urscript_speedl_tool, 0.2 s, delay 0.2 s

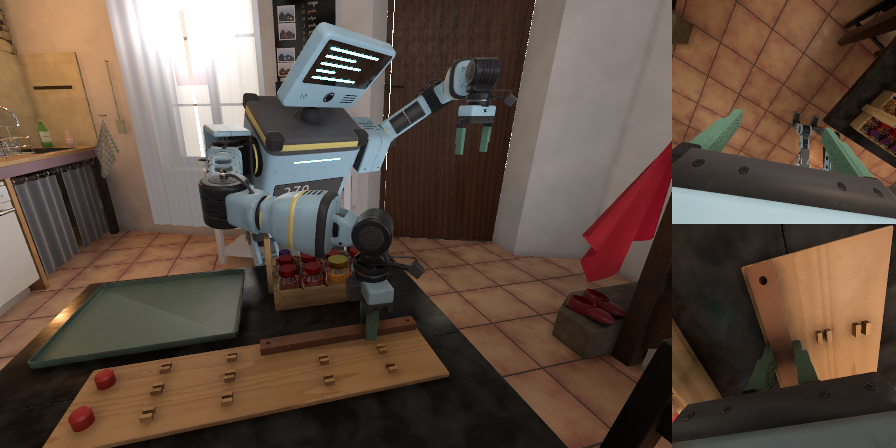R 63 400 501, -1 100 0, 23 0 -97, 25. L 407 93 931, 0 100 0, -84 0 -55, 110. Base. Camera 1172, 0 33 94, 100 1 0

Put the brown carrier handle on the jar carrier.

speedl(in_tool([0.008, -0.104, -0.189, 0.00, 0.00, 0.00]), a=5) # right
rq_move(255) # right
speedl(in_tool([0.000, 0.000, 0.000, 0.00, 0.00, 0.00]), a=5) # left
rq_move(0) # left
set_base([0.000, 0.000, 0.00])
